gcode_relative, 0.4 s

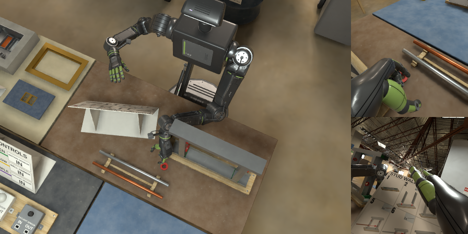R 332 -304 198, 46 67 -58, 59 27 77, 30, tips 56 104 74, 27 144 97, 4 154 102, -17 145 97, -39 121 88. L 617 8 73, 34 -41 -84, -53 -83 19, 38, tips 15 -10 124, 16 -83 125, 6 -44 74, -10 -40 66, -21 -39 59. Base. Camera 958 286 1710, -33 -16 -93, -43 90 0

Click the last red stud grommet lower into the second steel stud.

T1 G91 G1 X0.0 Y0.0 Z0.0 A0.0 B0.0 C0.0 S29.5
T2 G91 G1 X16.9 Y35.7 Z-5.1 A11.8 B2.7 C1.6 S38.8
